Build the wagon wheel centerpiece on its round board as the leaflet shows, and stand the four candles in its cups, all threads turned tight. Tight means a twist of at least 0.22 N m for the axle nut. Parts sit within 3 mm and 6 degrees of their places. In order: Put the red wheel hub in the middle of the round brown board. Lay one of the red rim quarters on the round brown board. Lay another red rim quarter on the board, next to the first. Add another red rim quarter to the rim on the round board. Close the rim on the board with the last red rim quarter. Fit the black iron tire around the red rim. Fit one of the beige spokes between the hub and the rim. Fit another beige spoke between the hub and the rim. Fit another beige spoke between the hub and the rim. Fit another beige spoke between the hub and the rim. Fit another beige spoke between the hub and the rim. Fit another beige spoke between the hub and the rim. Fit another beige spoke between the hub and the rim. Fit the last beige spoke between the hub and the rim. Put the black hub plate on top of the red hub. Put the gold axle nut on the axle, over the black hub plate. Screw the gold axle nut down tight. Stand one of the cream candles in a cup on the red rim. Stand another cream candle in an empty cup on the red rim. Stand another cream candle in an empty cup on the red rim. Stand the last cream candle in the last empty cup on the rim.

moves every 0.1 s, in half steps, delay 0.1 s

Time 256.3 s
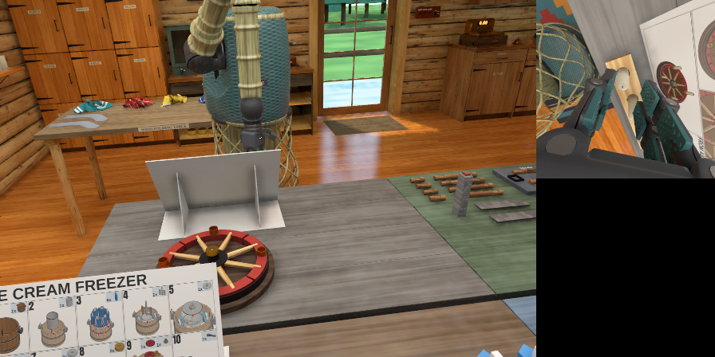C525 R482643572500600499452499412034e478466579

hold
hold
R500516500
R500532500
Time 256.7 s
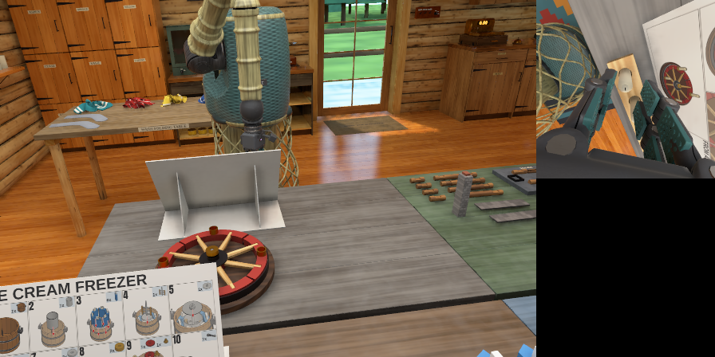C525 R482644573500600499452499412034e478467578

R500538500
R502536499
R501534502
R501534502
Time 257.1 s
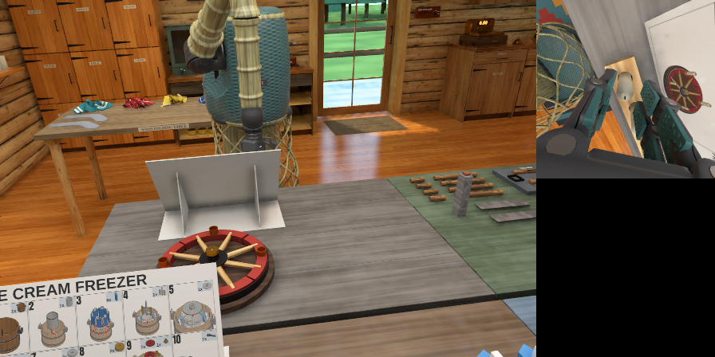C525 R483651572500600500452500412034e478474572

R500532500
R500528500
R501516502
hold
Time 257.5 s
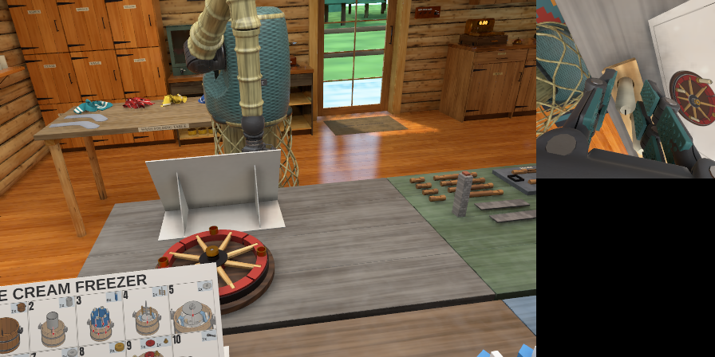C525 R483657573500600500452500412034e478481566

hold
R500502500
hold
hold
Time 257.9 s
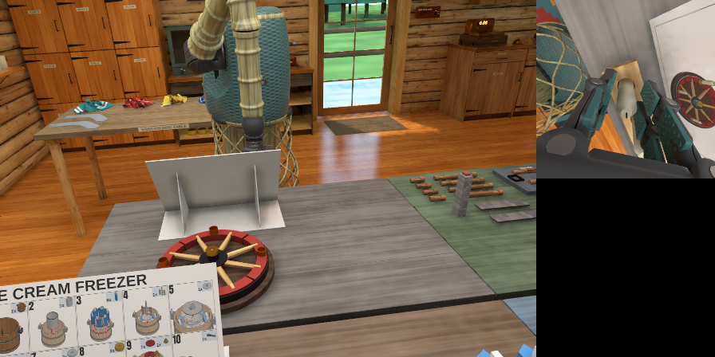C525 R483658573500600499452500412034e478482566

R500500500500500500480
hold
R500500500
R500500500
